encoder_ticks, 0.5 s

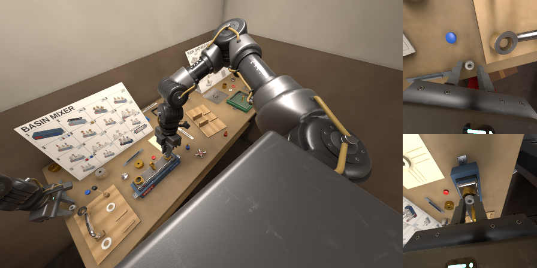R joints 100 30 -120 118 -45 2 75, 441 -124 112, -5 34 -94, -99 -16 0, 20. L joints 94 32 -127 92 -55 2 -142, 534 301 24, -1 0 -100, -93 36 1, 35. Torso joints 754. Base. Camera 108 -48 643, 47 -40 -79, -65 -76 0
3185,2391,686,3386,1541,2068,2903,20,3115,2417,602,3091,1420,2076,427,35,754,0,0,2048

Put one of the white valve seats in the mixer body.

3174,2389,683,3378,1544,2061,2895,10,3103,2415,600,3082,1430,2070,422,35,754,0,0,2048
